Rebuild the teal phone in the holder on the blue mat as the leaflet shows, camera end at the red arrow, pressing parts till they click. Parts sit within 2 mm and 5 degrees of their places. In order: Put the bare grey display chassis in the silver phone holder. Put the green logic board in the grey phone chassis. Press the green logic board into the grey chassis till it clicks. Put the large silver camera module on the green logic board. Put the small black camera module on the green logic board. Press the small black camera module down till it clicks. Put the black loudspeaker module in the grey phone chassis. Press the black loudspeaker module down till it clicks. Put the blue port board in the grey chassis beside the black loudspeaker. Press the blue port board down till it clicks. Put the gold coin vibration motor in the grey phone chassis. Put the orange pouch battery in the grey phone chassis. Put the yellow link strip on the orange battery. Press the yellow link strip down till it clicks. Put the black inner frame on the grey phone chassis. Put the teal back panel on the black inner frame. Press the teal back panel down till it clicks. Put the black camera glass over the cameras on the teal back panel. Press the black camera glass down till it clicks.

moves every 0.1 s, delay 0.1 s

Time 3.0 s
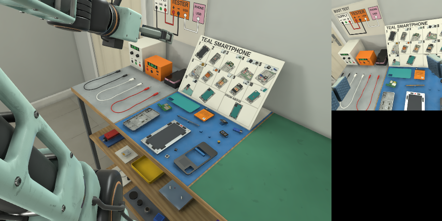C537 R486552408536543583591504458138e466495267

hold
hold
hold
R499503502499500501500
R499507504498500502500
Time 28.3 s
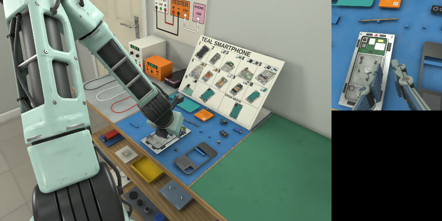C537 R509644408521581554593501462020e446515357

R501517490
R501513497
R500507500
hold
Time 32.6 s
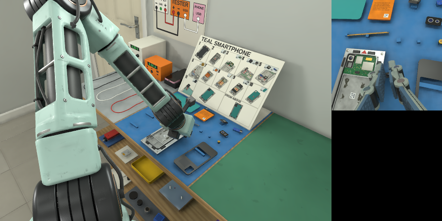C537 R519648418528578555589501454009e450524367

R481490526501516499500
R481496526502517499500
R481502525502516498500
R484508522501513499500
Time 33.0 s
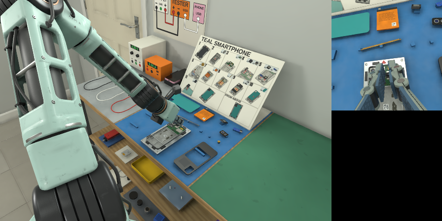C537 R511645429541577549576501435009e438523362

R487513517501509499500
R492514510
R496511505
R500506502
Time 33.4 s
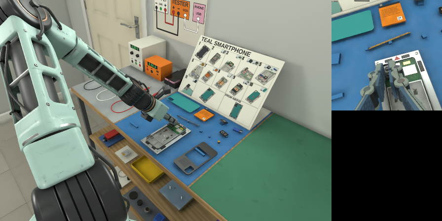C537 R506650435548576544568500427009e430531364

R501502500
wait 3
R500500500
hold
hold
R500500500500500500507
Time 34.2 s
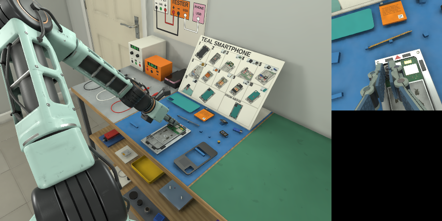C537 R506651435547576545568501427009e429533365

hold
hold
hold
hold
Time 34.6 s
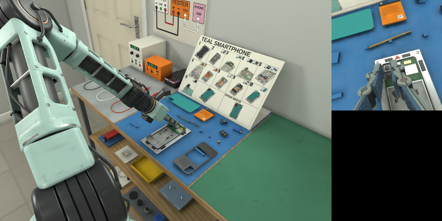C537 R506651435548576545568501427016e429533365

hold
R500498500
R500495500
R499496500
R499499499500500500484
hold
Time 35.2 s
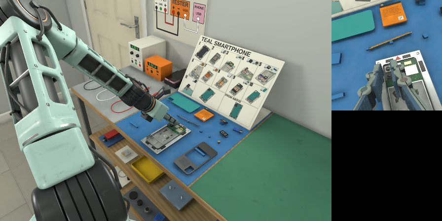C537 R506649435547576545568501427016e429532364

R500501499
R499503499
R499504500
R500504500
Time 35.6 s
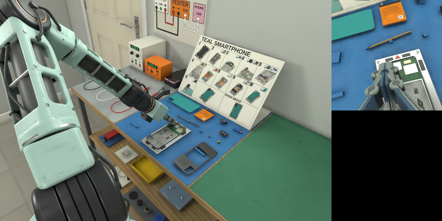C537 R506650435547576545568501427000e429532364

R501504500
hold
hold
hold
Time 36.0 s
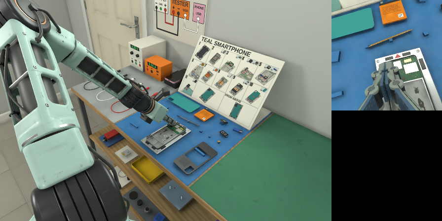C537 R506651435547576545568501427000e428533365

R503495500
R508487501499500501536
R520480503498501503500
R532478505496504504500
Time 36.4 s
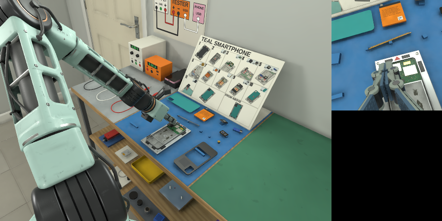C537 R507649435547576545568501427000e431530364

R541483507495505505500
R545488508495505506500
R548491508496505506500
R548494508496505506500
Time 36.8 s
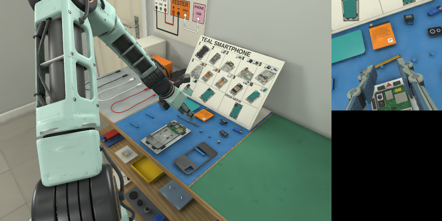C537 R524641438545582536563500422042e458519365

R548499508496506507500
R548504508496506507500e556513502
R548509508497505506500e549520505
R545512508497504505500e544524505
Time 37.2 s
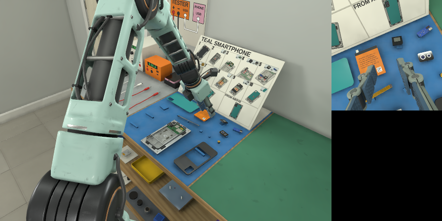C537 R545640441539588526556500417042e486521365

R536516506498502503500e533524506
R527518505500501501500e522521505
R516516504e512516505
R507512502501500500500e505509503
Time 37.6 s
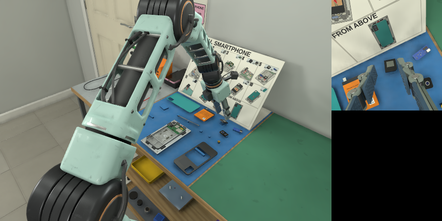C537 R562647444536591522552500415042e501532367

R502506501e501504502
hold
R500500500
hold
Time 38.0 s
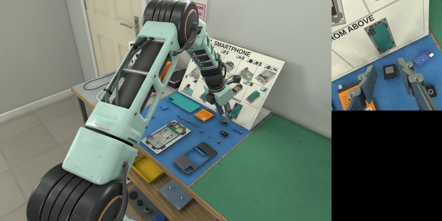C537 R564650445535591522552501415042e503534368

R500501500
R501504500500503499500
R502508500500506499492
R501508501500504499500
R501505501500502499500
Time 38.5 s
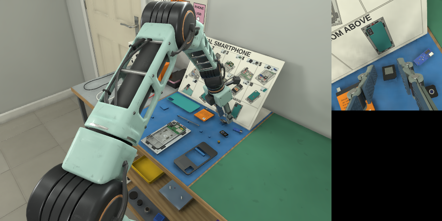C537 R564652445537590521548500412040e501536370

R500502500
R500501500
hold
R500500500500500500487
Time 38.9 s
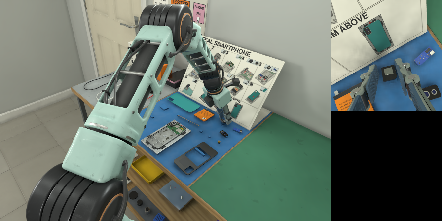C537 R564653445538590520547500412034e501537371

hold
hold
hold
hold
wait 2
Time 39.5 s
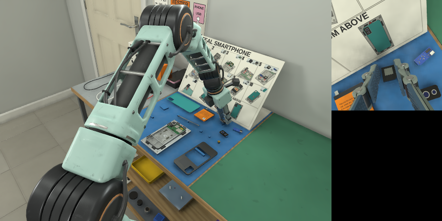C537 R564653445538590520547500412026e501537371

hold
hold
R500500500500500500494
hold
hold
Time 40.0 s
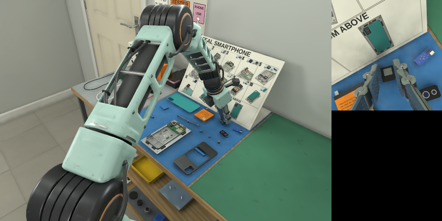C537 R564653445538590520547500412025e501537371

R497493499
R492485496
R481479490501499499500
R469479483502498497500
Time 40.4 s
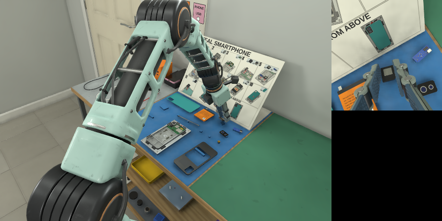C537 R562649444538590521547500412025e499534370

R462483479503497494500
R458487478503495492500
R457492477503495492500
R458495477504496492500
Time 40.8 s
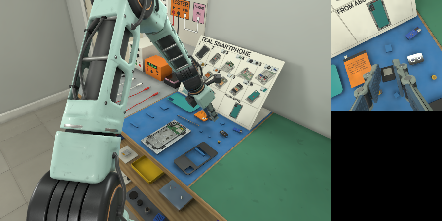C537 R544642435545585529553501415025e481521366

R457497476505496492500
R456497476505495492500
R457499477504495492500
R457502477505496492500e421525483
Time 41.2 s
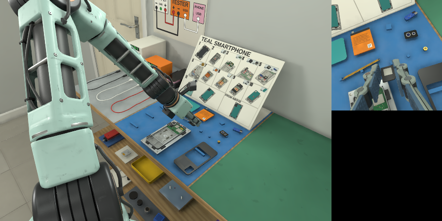C537 R525641424551577539559501419025e446521363

R457504477505496492500e423532477
R458505477505495492500
R458508478506495493500
R460511478506496493500
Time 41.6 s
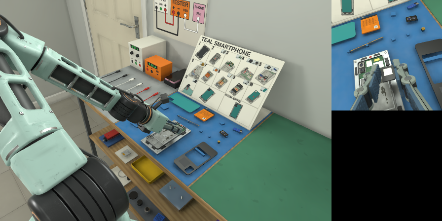C537 R506642414556568548565501424025e413533353

R467515481503497496500
R475516486
R485516492499500500500
R492513496
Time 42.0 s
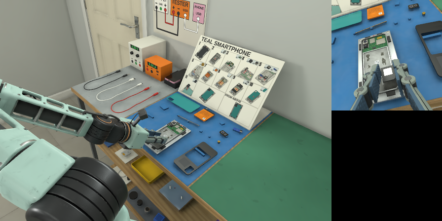C537 R493648406557562553568501426025e393549338

R497508499
hold
R500500500
hold
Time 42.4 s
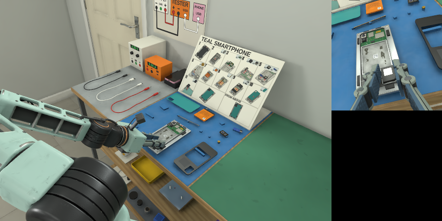C537 R492651406557563553568501426025e391552337

R500500500500500500514
R500500500500500500507
hold
hold
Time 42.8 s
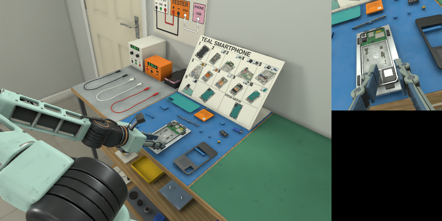C537 R492651406557563553568501426032e391552337

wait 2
R500499500
R500498500
R500498500
R500499500500500500468
hold
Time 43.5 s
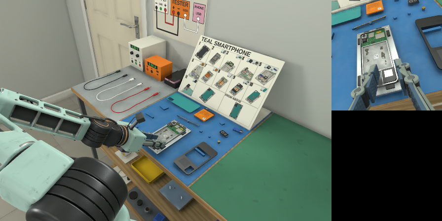C537 R492650406557563553568501426032e391551337

R500501500
hold
R500502501
R500503501
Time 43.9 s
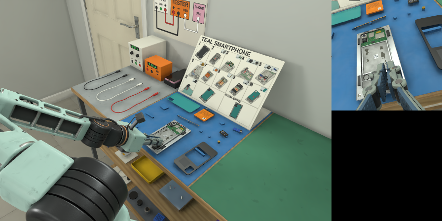C537 R492650406557563553568501426000e391551337

R500503500
R500503499
R500504500
R500503500
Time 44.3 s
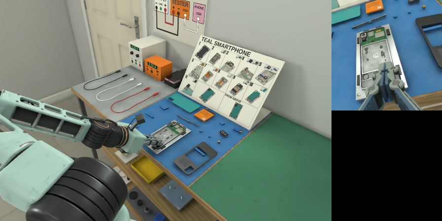C537 R492652406557563553568501426000e391553337

hold
hold
R504495501
R510487502499499500540
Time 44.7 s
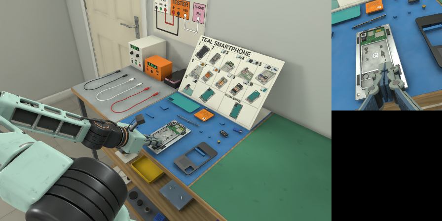C537 R492652406557562553568501426000e391553337

R523482505499498501540
R535481508498497502540
R544485511497496503540
R548488511497496503533e556471543
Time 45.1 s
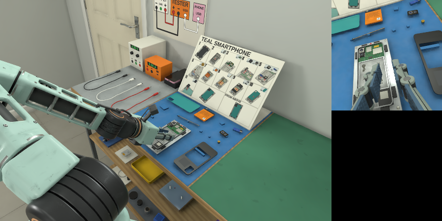C537 R503644409554565553570500429030e400544346

R548492511498496503500
R548494512498496503500
R548496512497496503500
R549497512497496502500
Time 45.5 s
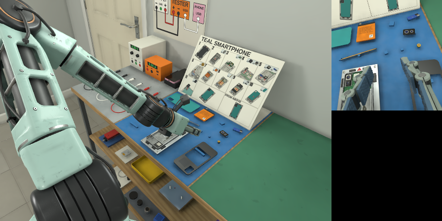C537 R525641414548569554574500433056e425534363

R549500512498496502500
R548502512498496502500
R548503513497496503500
R548504513497496503500
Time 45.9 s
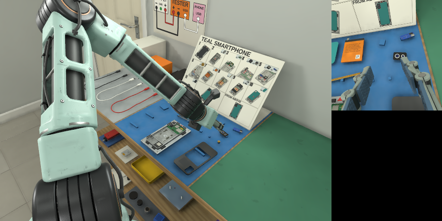C537 R547641419542573554578500438056e450531372

R547507513498496502500
R544511513498497501500
R537514512499498501500
R529515511
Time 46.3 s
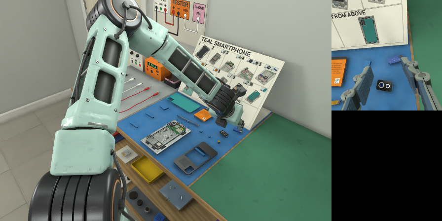C537 R567645425537576553582500442056e473534376

R517513508
R507511505
R502507502
hold
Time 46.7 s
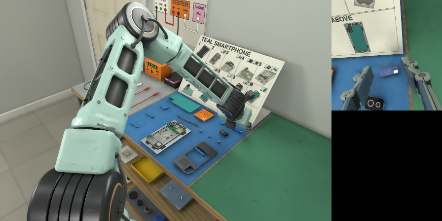C537 R574650428537577553582501443056e481541379

hold
hold
R501503502
R502507504500499500492
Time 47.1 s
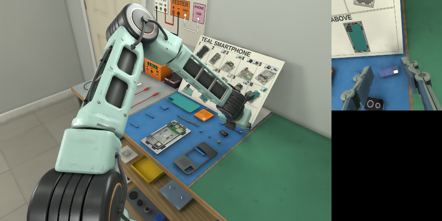C537 R574651428537576553582501443056e481542379

R502507503
R501505501
hold
hold
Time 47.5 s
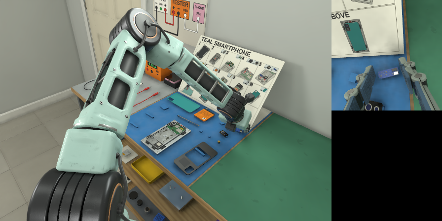C537 R575653429536576554582501443048e483544380

hold
R499500500500500500487
hold
R500500501
hold
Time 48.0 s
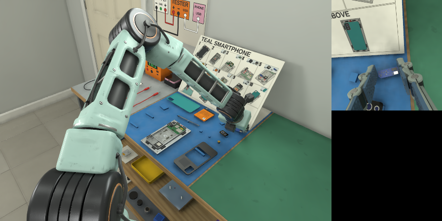C537 R574653429536576554582501443039e482544380

hold
hold
R500500499500500500494
hold
R500500500
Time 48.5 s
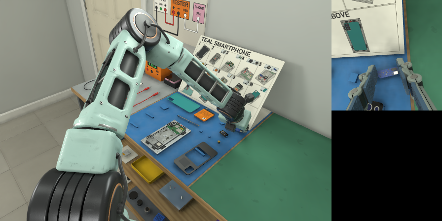C537 R575653429536576554582501443039e483544380

hold
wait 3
R497493499
R492486498
R479481496e478481494
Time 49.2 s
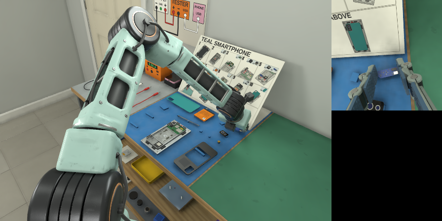C537 R574651429536576554582501443039e482543380

R466480493499501500500
R457483492499503500500
R455488491500504500500
R454492491500504500500
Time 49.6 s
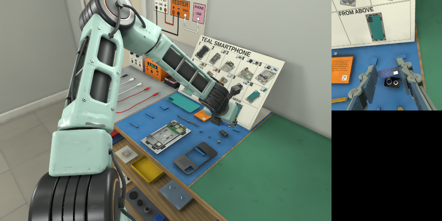C537 R558643426538576552581500441039e469534376

R453494491499504500500
R453495491499504500500
R452497491500504500500
R452499490500504500500
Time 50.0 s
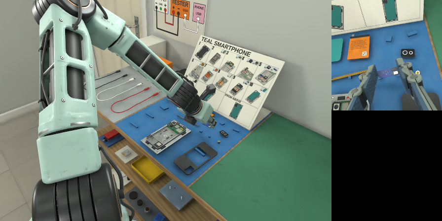C537 R537641422541576550577500436039e451526369

R452500491500504500500
R452501491499504500500
R452503491499504500500
R453504491500504501500
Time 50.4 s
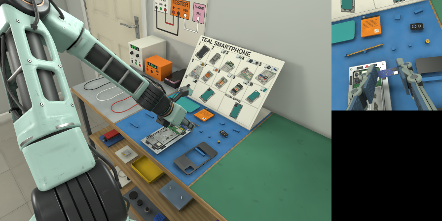C537 R516641418544576547573500432039e433524360

R454506490500504500500
R454508491500504500500
R456510491500503500500
R464513493
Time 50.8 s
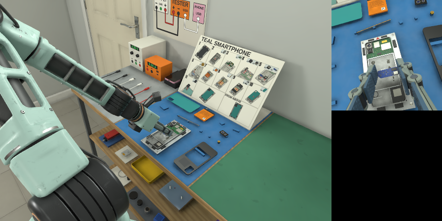C537 R496644414547576545569500427039e416526349

R472515495
R483513498499500501500
R492510499
R498507499
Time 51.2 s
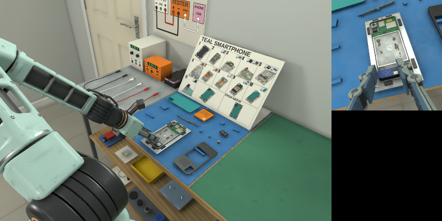C537 R485649412547577544568500427039e407531343

hold
hold
hold
R500500500500500500514
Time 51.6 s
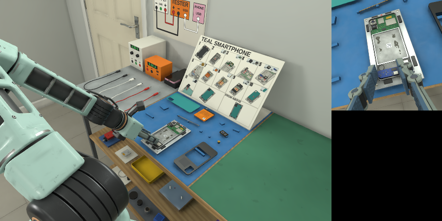C537 R485651412547577544568500427039e407531344

R500500500500500500507
hold
hold
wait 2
R499498500501500499500
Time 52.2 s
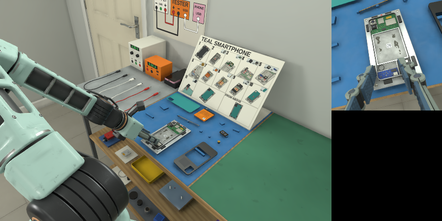C537 R485651412547577544568500427046e407531344

R499497500502500498500
R500498500502500498500
R500499501502500498460
R500500501502500498460
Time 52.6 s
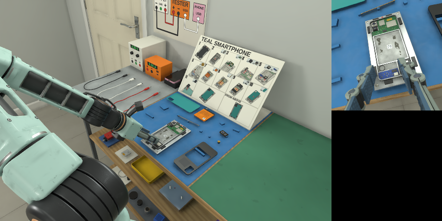C537 R485650412548575545568501427046e404534342

R500501501502500498460
hold
R500502500501500499500
R500505500
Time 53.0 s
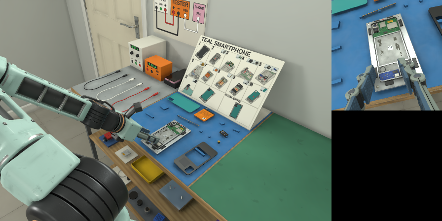C537 R485650412550573547568501427046e400538341

R499507500500500499460
R500506500500500499467
R502506497
hold
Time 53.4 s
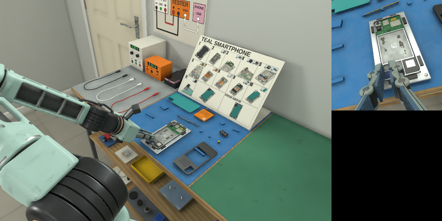C537 R484652413550571549568501427003e398541341

hold
R501502499499500500500
hold
hold
R504495499
